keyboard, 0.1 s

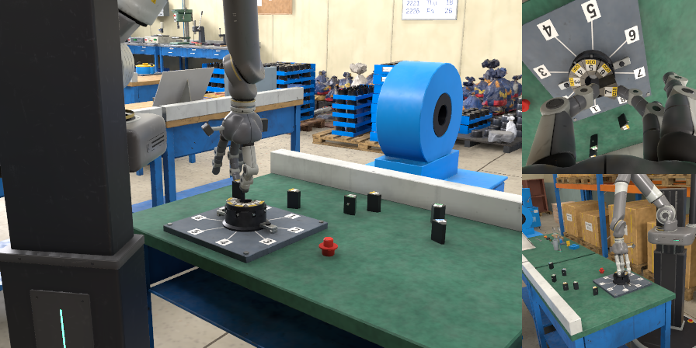R -53 389 1378, -5 100 8, -40 -9 91, 26, tips 0 -27 176, 30 99 175, 0 22 178, -30 94 176. Base. Camera 512, 0 26 96, 100 1 0

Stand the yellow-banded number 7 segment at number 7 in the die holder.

> d1 f3 x14
